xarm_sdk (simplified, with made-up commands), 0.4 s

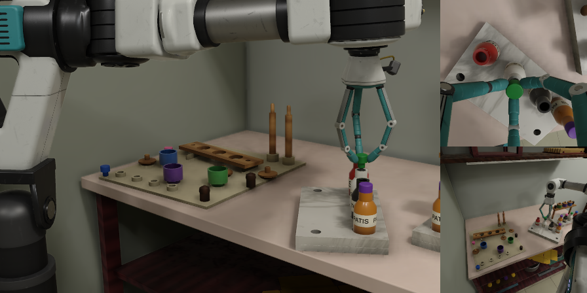R 263 -620 133, 1 -1 -100, -99 -12 0, 18, tips 0 -14 198, 14 8 199, -14 8 199. Base. Camera -901 -482 467, 96 12 -26, 12 -99 -3
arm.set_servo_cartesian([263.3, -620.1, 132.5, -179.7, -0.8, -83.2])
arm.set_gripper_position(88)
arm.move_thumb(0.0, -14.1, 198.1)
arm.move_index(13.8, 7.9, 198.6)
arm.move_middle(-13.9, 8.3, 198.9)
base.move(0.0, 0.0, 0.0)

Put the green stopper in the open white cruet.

arm.set_servo_cartesian([263.6, -620.8, 120.8, -179.7, -0.8, -83.2])
arm.set_gripper_position(16)
arm.move_thumb(0.0, 2.2, 192.6)
arm.move_index(-9.1, -5.1, 188.6)
arm.move_middle(10.0, -5.7, 188.0)
